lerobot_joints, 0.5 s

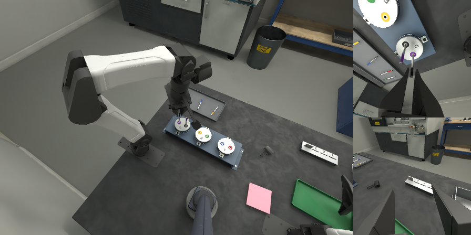R joints -65 3 143 61 18 54, 283 -369 128, 80 53 -27, 58 -81 14, 75. L joints 30 -21 121 76 105 77, 219 211 117, 17 20 -97, -73 68 1, 14. Camera -99 36 633, 48 28 -83, 51 -86 0
{"right_j1.pos": -64.8, "right_j2.pos": 3.4, "right_j3.pos": 142.9, "right_j4.pos": 60.5, "right_j5.pos": 17.7, "right_j6.pos": 53.8, "right_grip.pos": 100, "left_j1.pos": 30.0, "left_j2.pos": -20.6, "left_j3.pos": 121.0, "left_j4.pos": 76.4, "left_j5.pos": 104.8, "left_j6.pos": 76.5, "left_grip.pos": 19}

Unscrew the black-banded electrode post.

{"right_j1.pos": -64.8, "right_j2.pos": 3.4, "right_j3.pos": 142.9, "right_j4.pos": 60.5, "right_j5.pos": 17.7, "right_j6.pos": 53.8, "right_grip.pos": 100, "left_j1.pos": 29.3, "left_j2.pos": -23.9, "left_j3.pos": 123.6, "left_j4.pos": 66.3, "left_j5.pos": 94.4, "left_j6.pos": 16.4, "left_grip.pos": 19}
